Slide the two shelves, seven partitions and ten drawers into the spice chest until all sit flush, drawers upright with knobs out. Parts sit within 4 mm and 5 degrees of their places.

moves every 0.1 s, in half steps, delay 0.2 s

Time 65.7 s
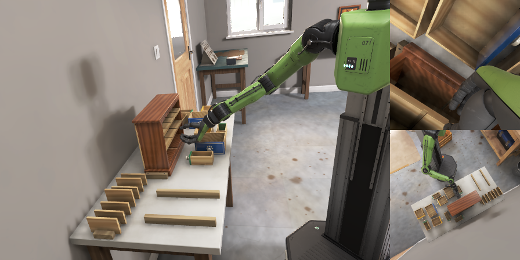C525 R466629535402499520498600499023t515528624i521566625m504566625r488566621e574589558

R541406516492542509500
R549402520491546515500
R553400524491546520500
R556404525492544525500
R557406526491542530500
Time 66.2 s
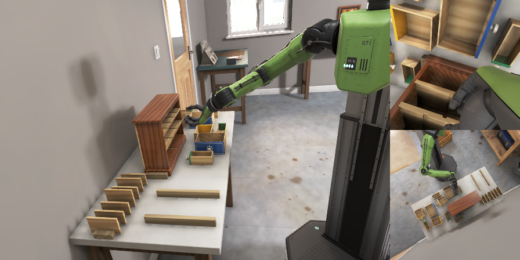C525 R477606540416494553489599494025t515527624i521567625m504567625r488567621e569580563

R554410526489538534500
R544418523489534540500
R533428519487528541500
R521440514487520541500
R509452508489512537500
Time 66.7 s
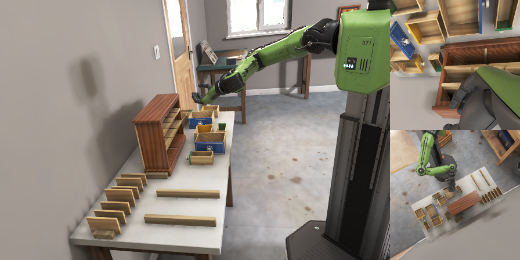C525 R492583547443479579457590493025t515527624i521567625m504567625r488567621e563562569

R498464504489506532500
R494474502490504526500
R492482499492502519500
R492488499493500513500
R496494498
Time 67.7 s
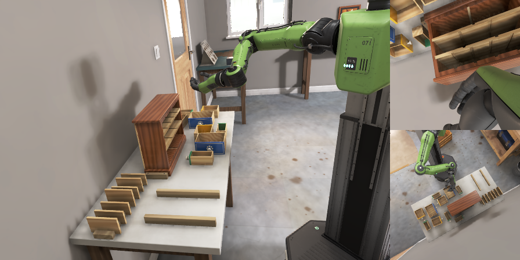C525 R492571549458472586429569487025t515527624i521567625m504567625r488567621e556541570

hold
B506500506
B518500518
B531501531
R490502490 B542502542
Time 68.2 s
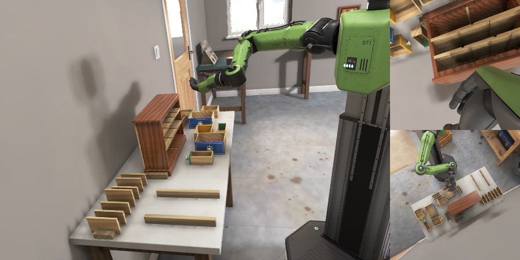C525 R491571547457473586429569486025t515527624i521567625m504567625r488567621e555541569

R491502489 B551502551
B558503556
R503498497500500500500 B562503562
R500498497 B564504563
R499500496 B563504562
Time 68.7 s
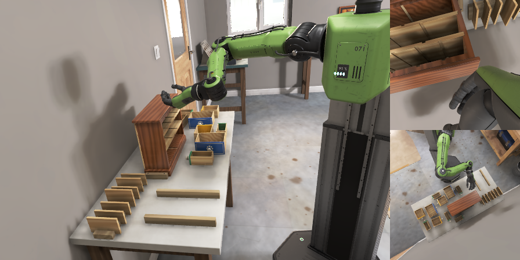C525 R460571501442473577433569473025t515527624i521567625m504567625r488567621e522541539

B560503559
B553503551
B545502544
B534501533
B522501521
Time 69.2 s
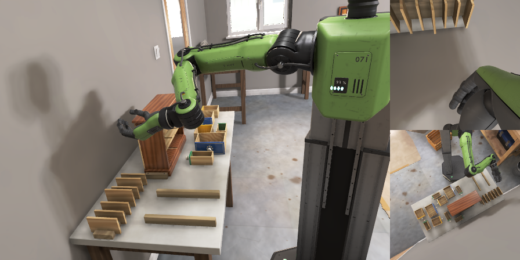C525 R434571439426473562440569459025t515527624i521567625m504567625r488567621e486542489

B510501510
R503498507
R503498507
hold
hold
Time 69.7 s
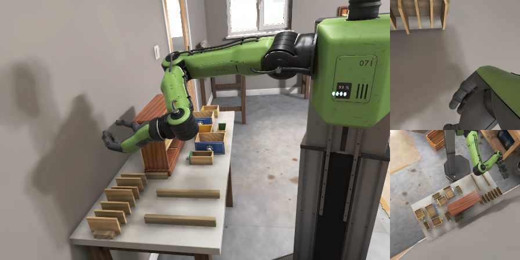C525 R430571423423473558442569456025t515527624i521567625m504567625r488567621e477542472

hold
hold
hold
R493516495492496496500 B500500500
R487536487485494494500
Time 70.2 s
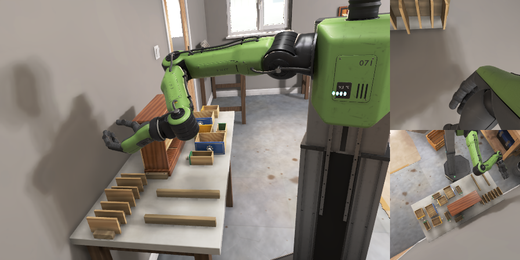C525 R430571424423473558442569456025t515527624i521567625m504567625r488567621e477541472

R484546487481492492500
R485548484480492491500
R486552483478492489500
R489552483477492488500
R489552483477492488500
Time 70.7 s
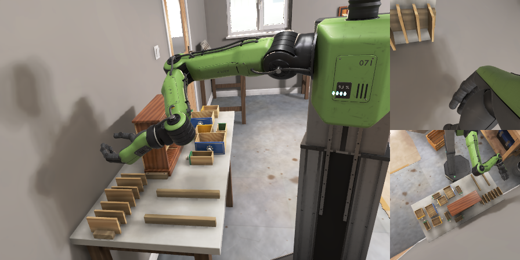C525 R426582421419487556450565443025t515527624i521567625m504567625r488567621e478544473

R492554483477492488500
R493554485477492488500
R496552485477492488500
R497552487476494486500
R499552486476496486500
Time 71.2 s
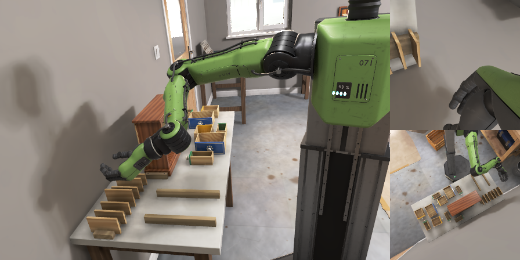C525 R423597417414508551461556427025t515527624i521567625m504567625r488567621e480549475

R500550487477496485500
R501550489477496485500
R504548489477496485500
R507548489477496485500
R507546489477496485500
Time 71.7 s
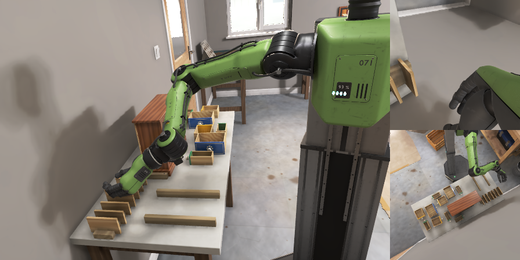C525 R423611413415529544470543415025t515527624i521567625m504567625r488567621e482554477

R508546491477498485500
R509544492477498485500
R511542494479498483500
R512542493479498483500
R513540494478498482500
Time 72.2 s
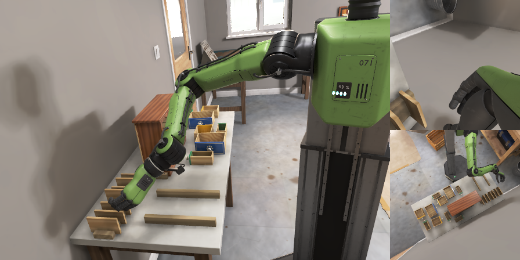C525 R425624410420550534478528407025t515527624i521567625m504567625r488567621e485559479

R516538495478500482500
R512538496479500483500
R500538500483498488500
R485536504487498493500
R478530508490498498500
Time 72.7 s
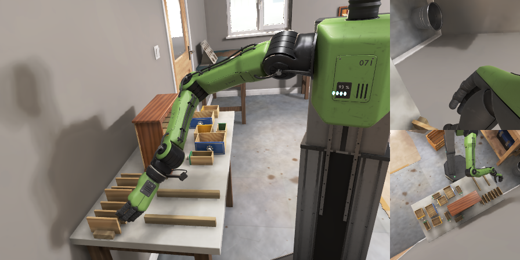C525 R429636409429567522481512402025t515527624i521567625m504567625r488567621e488563481

R479522506
R487510503498498501500
hold
hold
hold
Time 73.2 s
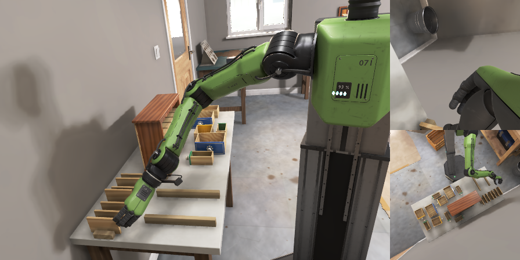C525 R424642410430569516483506402025t515527624i521567625m504567625r488567621e492569482

R488512504498500501500
R475526507498500504500
R469534509497500505500
R471532508495498504500
R472530507497498505500
R473526504497500505500
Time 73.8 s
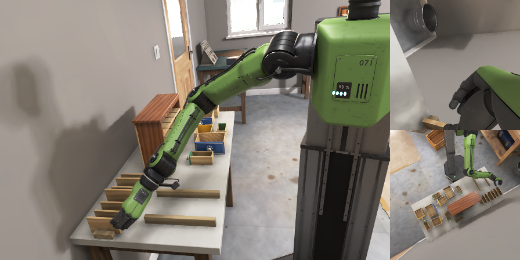C525 R420646411428568515483504402025t515527624i521567625m504567625r488567621e495576480

R474522503497500505500
R478518502498500504500
R488510502
R496504501
hold
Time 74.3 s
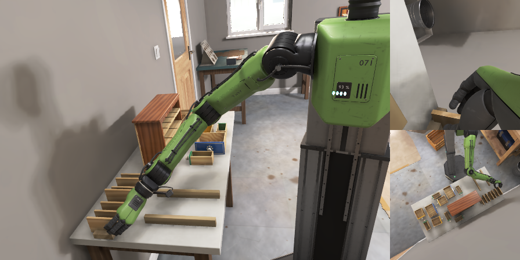C525 R413653413425565513484501401025t515527624i521567625m504567625r488567621e498585475

hold
R500498500500500500500t500504500i500496500m500497500r500496500
Rm500496500
Rt500504500i500495500r500496500
Rt500503500i500495500m500496500r500496500
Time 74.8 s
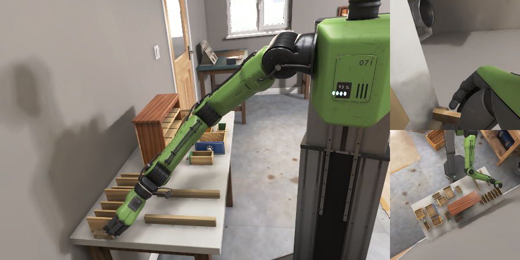C525 R412653413425565513484501401022t515529624i521565625m504566625r488566621e498585474

Rt500503500i500495500m500496500r500496500
Rt500503500i500495500m500496500r500496500
Rt499503500i500495500m500496500r500496500
Rt499503500i500495500m500496500r500496500
Rt500504500i500495500m500496500r500496500
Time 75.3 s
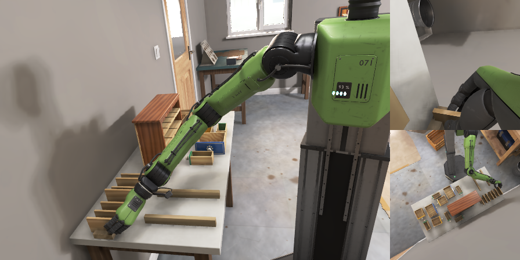C525 R412653413425565513484501401010t516534624i521558625m504560625r488560621e498585474

Rt500499500i500499500m500496500r500495500
Rm500496500r500495500
Rm500495500r500495500
Rt501508498i500495498m501499499r500495500
Rt502521493i499488496m501497498
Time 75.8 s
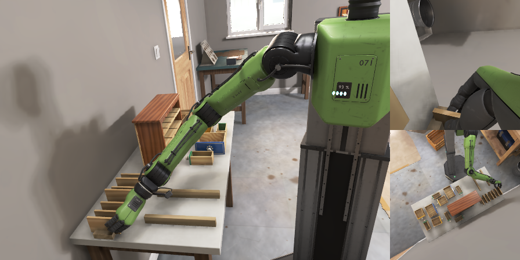C525 R412653413425565513484501401007t515533625i521555626m504554625r488553622e498585474

Rt504533486i499482492m501495496r501496498
Rt504534484i499481491m500493496r501494497
R500500497i500481491r501493497
Rr501494497
hold
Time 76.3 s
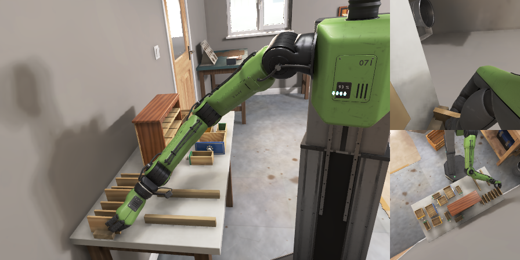C525 R412654413425565513484501401002t515536624i517553625m504553624r487551622e498585474

Rr502493497
hold
Rt505533484r501494497
hold
Rt504533484
Rm501494497
Rt503533484
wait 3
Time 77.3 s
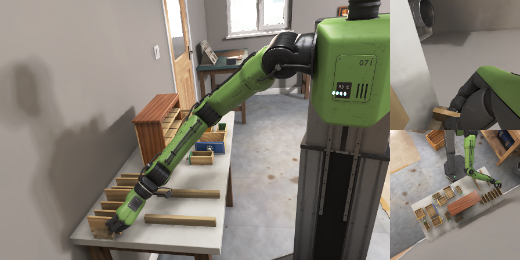C525 R412653413425565513484501401002t516536624i520553625m504553624r487551622e498585474

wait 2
R499496498
R499486498e502488499
R500470497e500472497
R500454497e500458500
R502446499e495450504
R500450500t504532485e495450504
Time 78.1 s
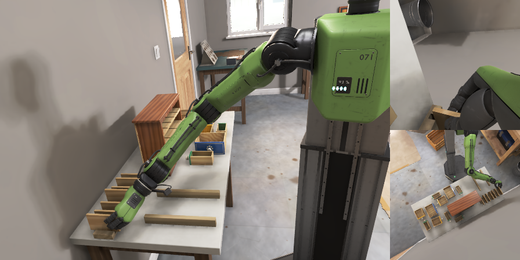C525 R412649413425565513484501401002t516536624i521553625m504553624r487551622e498582474

R500456500t503532484e498456501
R501460502t501532484r501496498e500458500
R500458500t500532484e500458500
R500458500t498532484i499479490e500460500
R500460500t497532484e502460499
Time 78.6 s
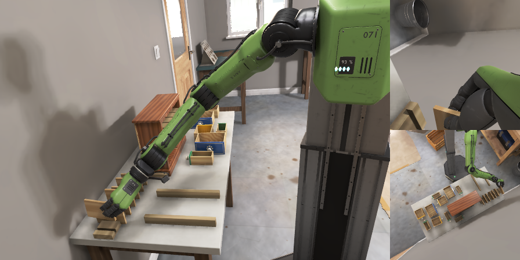C525 R412636413425565513484501401001t518537624i521554626m504552624r488549621e497569475

R500462500e502462499
R502468499e503468495
R502480499e505480493
hold
hold
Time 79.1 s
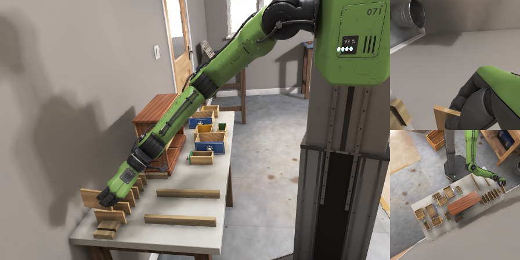C525 R412627413425565513483501401002t516537624i519554626m504552624r488550621e498558475

hold
hold
hold
R517504483
R534510465502500499500
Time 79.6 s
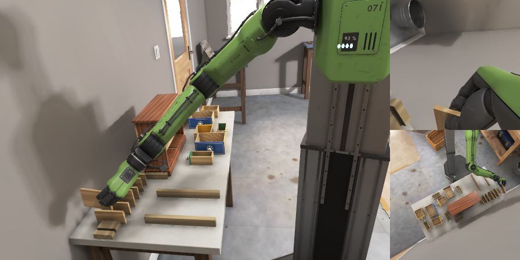C525 R412626413425565513484501401002t516537624i519554626m504552624r488550621e498558474

R551512446503500497500
R564512436503500495500
R576508429503498495500
R581502425503498495500
R584494425503496495500
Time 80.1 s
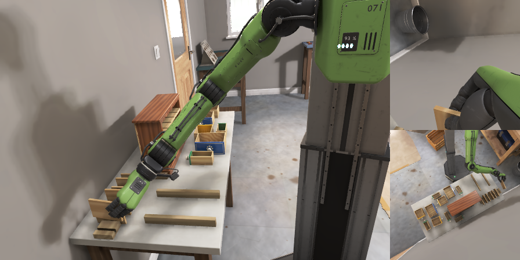C525 R424629401427567514484503401002t516537624i519554626m504552624r488550621e503564471

R582488426502496493500
R583482431502496493500
R583476434504494492500
R579472439502494493500
R571470445502494493500
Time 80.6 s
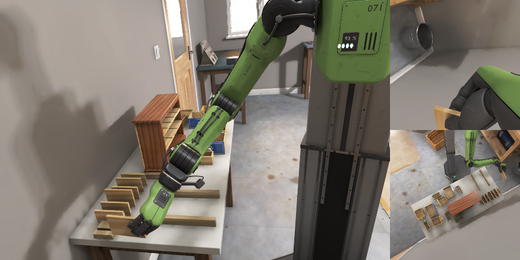C525 R446626381430570514488507401001t516537624i519554626m504552624r488550621e514576463

R560470457503494495500
R549474466502494496500
R538480474500496497500
R527484483500498497500
R515492490
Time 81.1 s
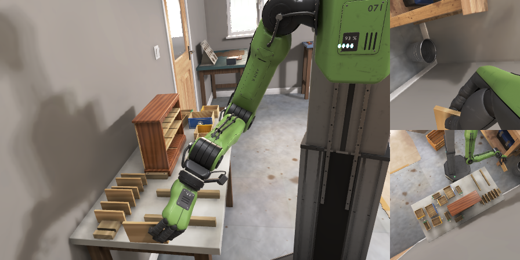C525 R462619369433573512493509401001t516537624i519554626m504552624r488550621e523584454

hold
R500500500500500500500
hold
hold
B495500506
B487500517
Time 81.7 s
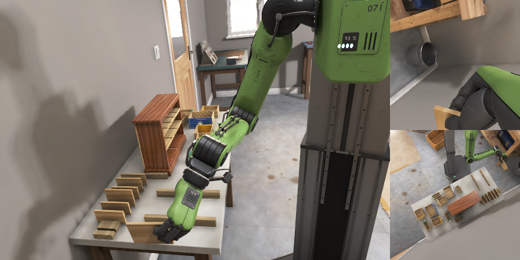C525 R465617366434574511494510401001t516537624i519554626m504552624r488550621e525585451

B479499529
R505496503 B470499540
B462498550
R503498500 B456498559
B451497566
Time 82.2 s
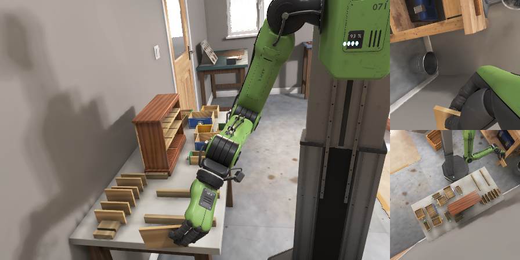C525 R477617363433574505504510401001t516537624i519554626m504552624r488550621e528585453

B446496571
B443496575
B441496576
B441496577
R500500500 B442496576
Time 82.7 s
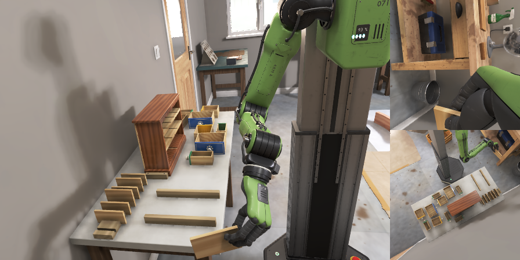C525 R509617360434574487530510405001t516537624i519554626m504552624r488550621e535585459

B446496572
B450496566
B456497558
B462498548
R499502498 B469498539
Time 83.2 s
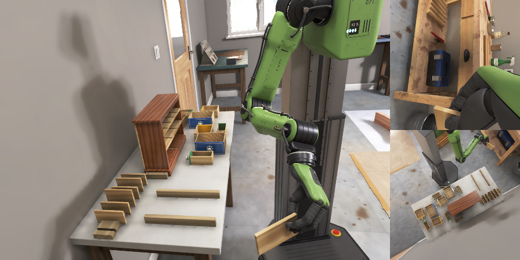C525 R542617365440574469555510417001t516537624i519554626m504552624r488550621e540585468

B477499530
R499502498 B486499517
R499502498 B494499505
B493499494
B484499482
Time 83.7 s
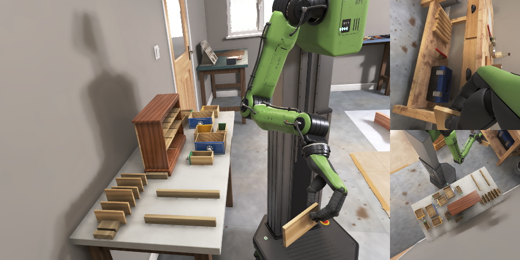C525 R555617371444574463564510423001t516537624i519554626m504552624r488550621e541585474

B473500469
R496494511 B462501454
B453502443
R497498505 B445503434
B439504428
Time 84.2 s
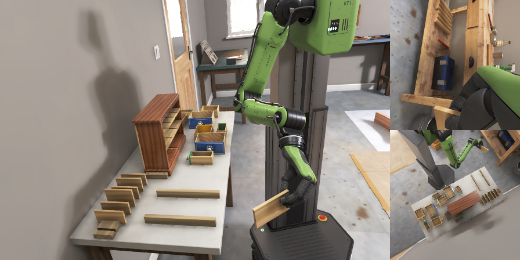C525 R539617390441574469556510418001t516537624i519554626m504552624r488550621e536585490

R500498503 B435505423
B433505422
B433505423
B435505425
B439505429
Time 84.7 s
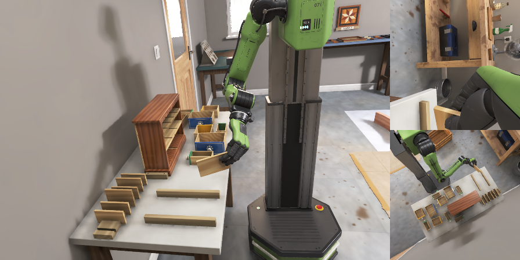C525 R507617448434574485532510406001t516537624i519554626m504552624r488550621e531585543

B445504438
B453503448
R501500494 B461503458
B471502469
R499500493 B482502483
